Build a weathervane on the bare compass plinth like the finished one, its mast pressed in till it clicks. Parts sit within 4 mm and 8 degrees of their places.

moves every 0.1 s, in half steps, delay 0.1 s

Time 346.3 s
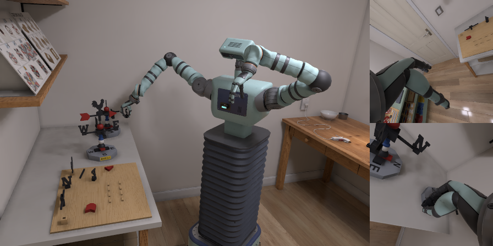C520 R402655701504600508401503514011t512526605i517549605m504550605e474563723 L551577536500600500562500579081t513510603i518411604m503410605e636556540

R480482580499536502500e504502506
R480482584499536502500
R479484586496536503500
R479486590498536504500
R477490594498536504500
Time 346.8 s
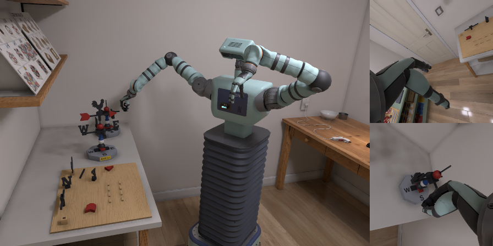C520 R396652723505600503412502547011t512526605i517549605m504550605e474564724 L551577536500600500562500579081t513510603i518411604m503410605e636556540

R473498598497536505500
R469508596499534506500
R467526578500530504500
R468544551500524504500
R475546523500518504500
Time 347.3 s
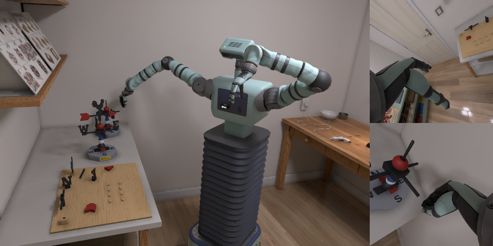C520 R387656747502600500431501572011t512526605i517549605m504550605e466576722 L551577536500600500562500579081t513510603i518411604m503410605e636556540

R485536504501512503500
R495516497
R501502498
hold
hold
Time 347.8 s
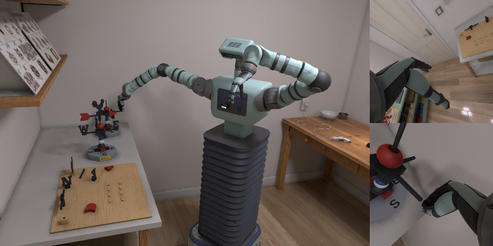C520 R384663748500600500436500577011t512526605i517549605m504550605e463582720 L551577536500600500562500579081t513510603i518411604m503410605e636556540

R502502501496494507500
R500504500495488511500
R499502497495490509500
R499500497496494507500
R499496497498496504500
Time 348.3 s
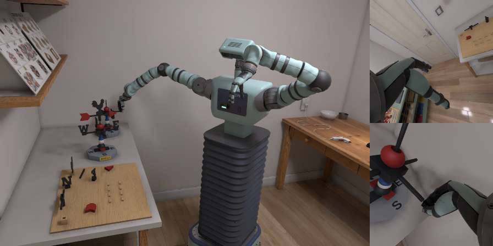C520 R383664748494600497431498573011t512526605i517549605m504550605e464581721 L551577536500600500562500579081t513510603i518411604m503410605e636556540

R499494497
R499496497
hold
R501496498
hold
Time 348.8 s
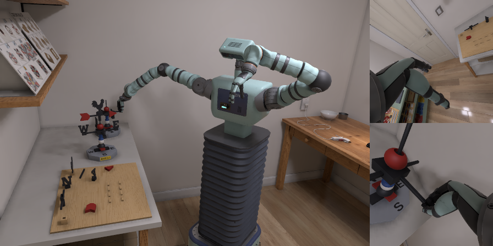C520 R382664748494600496431498572011t512526605i517549605m504550605e464581721 L551577536500600500562500579081t513510603i518411604m503410605e636556540

R503498499
R501498498
hold
R501494498
hold
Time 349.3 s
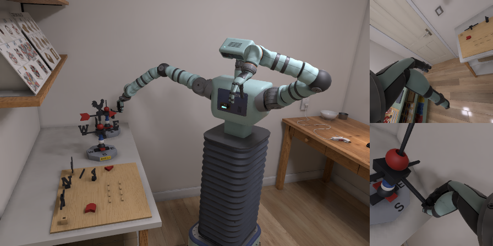C520 R382664747494600496431498572011t512526605i517549605m504550605e463582721 L551577536500600500562500579081t513510603i518411604m503410605e636556540

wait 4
R503496499
hold
hold
R500496496502504501500
R497496492502506501500
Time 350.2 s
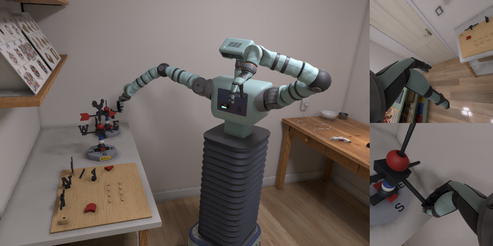C520 R381664747494600497431498572011t512526605i517549605m504550605e463582721 L551577536500600500562500579081t513510603i518411604m503410605e636556540

R494496490500508500500
R493494492500508500500
R493494492501508503500
R496496491502506501500
R498496495500504500500
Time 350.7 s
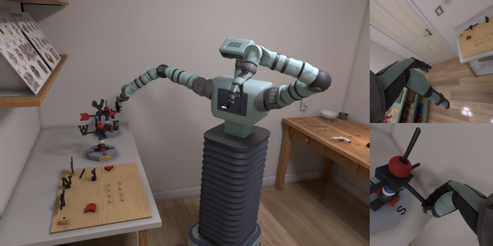C520 R379664744493600498436497577011t512526605i517549605m504550605e462584720 L551577536500600500562500579081t513510603i518411604m503410605e636556540

hold
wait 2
Rt502513496i501491497m500495498
Rt501504499i500497499m500498499
Rt500499500i500501500m500501500
Rt500499500i499502500m500502500
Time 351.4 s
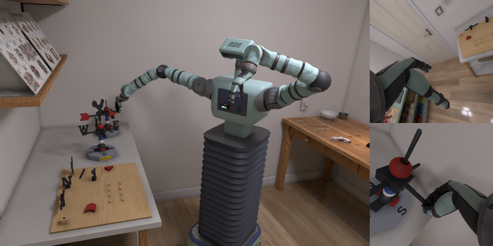C520 R379664744493600498437497578013t511525605i517550605m504551605e462584719 L551577536500600500562500579081t513510603i518411604m503410605e636556540

Rt500499500i499502500m500502500
Rt500498500i500502500m500503500
Rt501495500i500506500m500505500
Rt501493500i501508500m500507500
Rt501495500
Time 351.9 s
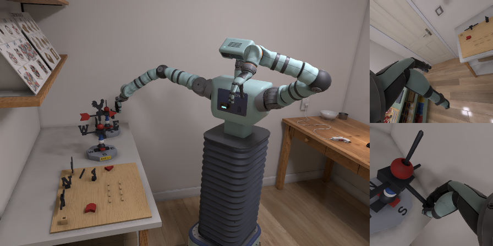C520 R379664744493600498437497578023t512520605i517556606m504556605e462584719 L551577536500600500562500579081t513510603i518411604m503410605e636556540

Rt501498500
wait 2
R503494499
R503478499
R504456502
R504438502
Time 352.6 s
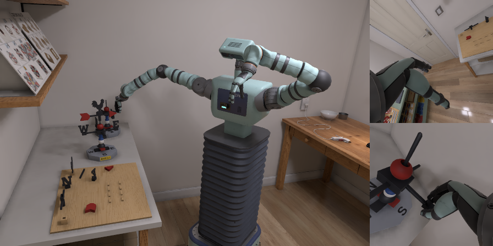C520 R379662744493600498437497578029t512518605i517560606m504560605e462583719 L551577536500600500562500579081t513510603i518411604m503410605e636556540

R504428500
R504416497
R504408496
R508404488
R511400474
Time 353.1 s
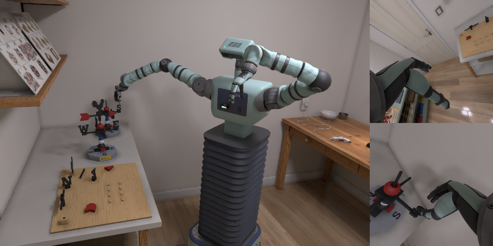C520 R379642744493600498437497578029t512518605i517560606m504560605e467573722 L551577536500600500562500579081t513510603i518411604m503410605e636556540

R518408455
R524420438
R530440423500498500500e524476510
R533460412497496501500
R534478405496490503500
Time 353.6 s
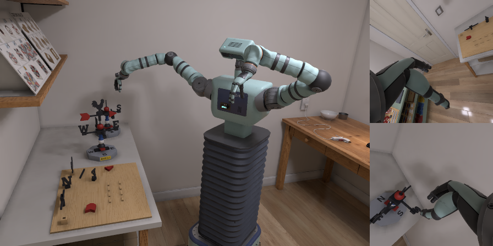C520 R384620730493600499437496577029t512518605i517560606m504560605e475563724 L551577536500600500562500579081t513510603i518411604m503410605e636556540

R536490402496484504500
R539500401495482506500
R540508404493482505500
R542512404493480505500
R542514403493478505500
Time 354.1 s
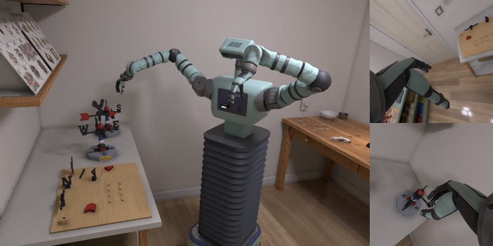C520 R394618700488599494426495567029t512518605i517560606m504560605e480558725 L551577536500600500562500579081t513510603i518411604m503410605e636556540

R542516403494478504500
R542518404492478503500
R540520404492478503500
R540522404495478502500
R537522404495480502500
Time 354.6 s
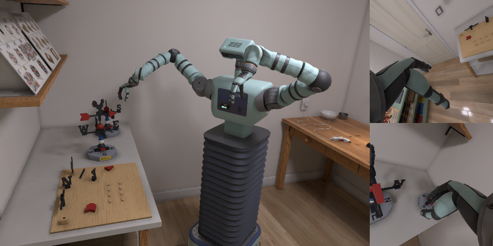C520 R404623674485598486414495551029t512518605i517560606m504560605e476560723 L551577536500600500562500579081t513510603i518411604m503410605e636556540

R533524404493480501500
R526524404496482500500
R522526404496482498500
R516528403496482498500
R510528404496484498500e446574448
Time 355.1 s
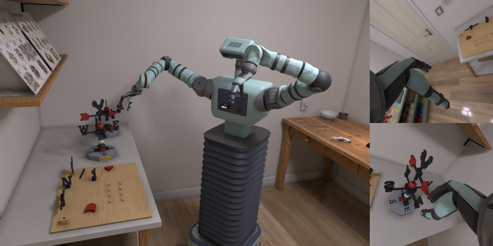C520 R411630649488597481407496536029t512518605i517560606m504560605e464572717 L551577536500600500562500579081t513510603i518411604m503410605e636556540

R507530407498486499500e452568440
R504532417500488500500e460564437
R503526437500490500500
R503518459498494499500
R503508481498496499500
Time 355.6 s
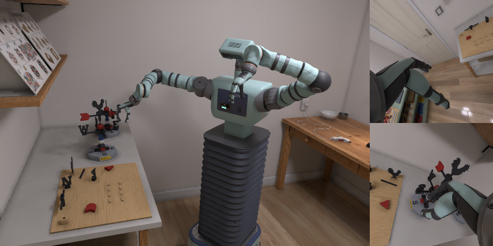C520 R411639626492598479403498525029t512518605i517560606m504560605e452590703 L551577536500600500562500579081t513510603i518411604m503410605e636557540

hold
hold
hold
hold
hold
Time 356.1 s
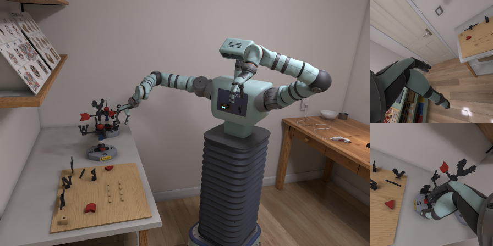C520 R411641623493597478403498523029t512518605i517560606m504560605e452592701 L551577536500600500562500579081t513510603i518411604m503410605e636556540

R502498501
hold
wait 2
B503500500
B513501500
B527502500
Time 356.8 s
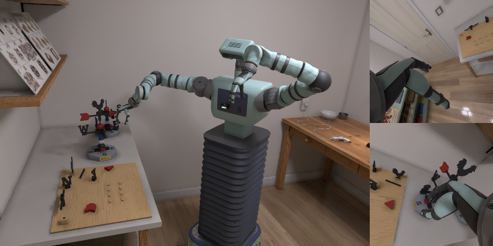C520 R411641623493597478403498523029t512518605i517560606m504560605e451592701 L551577536500600500562500579081t513510603i518411604m503410605e636556540

B539503500
B548504500
B554504500
B556504500
B552504500
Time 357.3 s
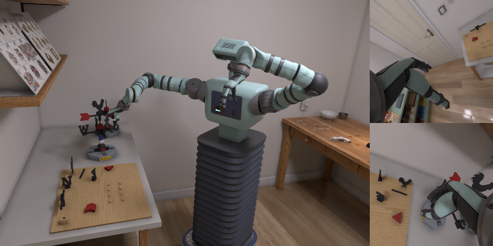C520 R397641601493597479403498523029t512518605i517560606m504560605e435592677 L536578514500600500562499579081t513510603i518411604m503410605e620557517

B545503500
B536503500
B523502500
B509501500
hold
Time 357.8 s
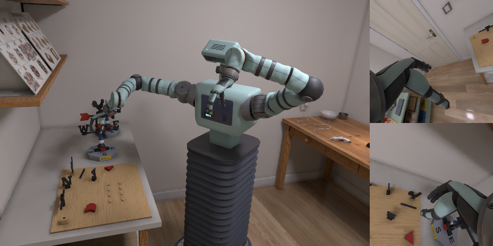C520 R386641585493597479403498523029t512518605i517560606m504560605e427591665 L526578498500600501562499579081t513510603i518411604m503410605e611556504

hold
hold
hold
hold
hold
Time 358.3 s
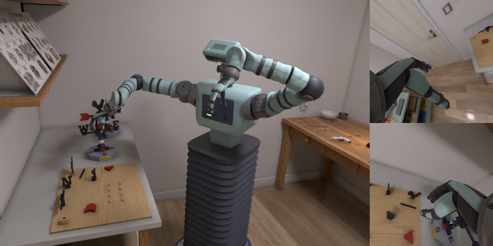C520 R387640586493597478403498523029t512518605i517560606m504560605e427592664 L527577499500600500562500579081t513510603i518411604m503410605e611556503

hold
hold
R505504491500498500500 L506496505
R501520471501496498500
R498540452501494498500
